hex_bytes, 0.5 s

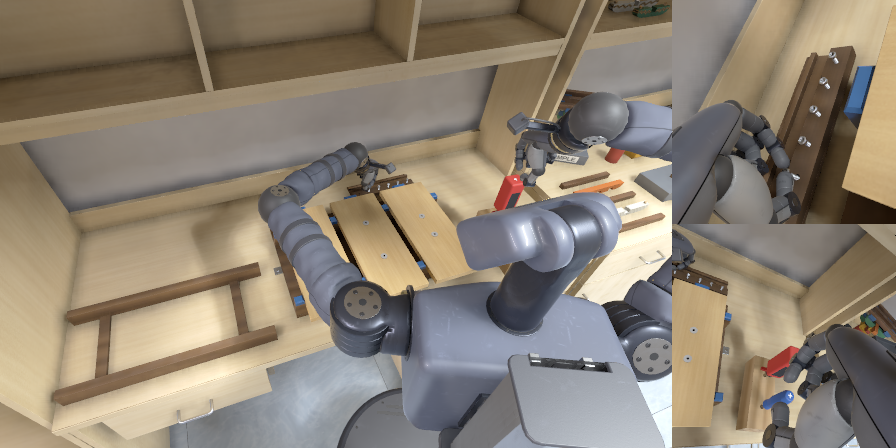R 376 489 601, 0 100 0, 8 0 100, 10, tips 18 29 106, 18 65 108, 6 43 74, -10 40 66, -22 39 59. L 114 830 960, 0 100 0, -42 1 -91, 0, tips 17 -35 106, 19 -54 109, 7 -44 68, -10 -41 61, -22 -40 55. Base. Camera 1624, 0 72 69, 100 -1 0

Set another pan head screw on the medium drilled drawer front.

800800800800800800E558008008008008008008008008008008008008008008008229875068028018B3FFA800800800800800800800800800800800800800800800800800800
